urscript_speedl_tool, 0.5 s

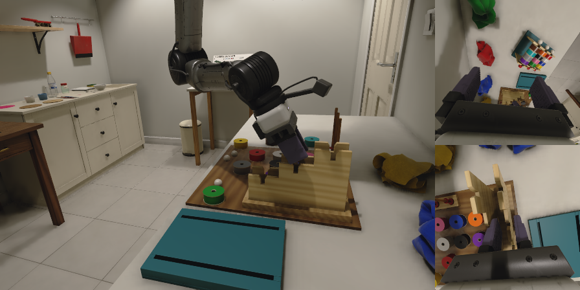R 148 208 496, 48 86 -16, -32 0 -95, 26. L 138 -46 4, 0 100 0, -95 0 32, 94. Base. Camera 356, -2 35 94, 100 6 0

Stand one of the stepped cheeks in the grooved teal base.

speedl(in_tool([-0.033, -0.002, 0.060, -0.01, -0.01, 0.00]), a=5) # right
rq_move(185) # right
speedl(in_tool([0.000, 0.000, 0.000, 0.00, 0.00, 0.00]), a=5) # left
rq_move(0) # left
set_base([0.000, 0.000, 0.000])
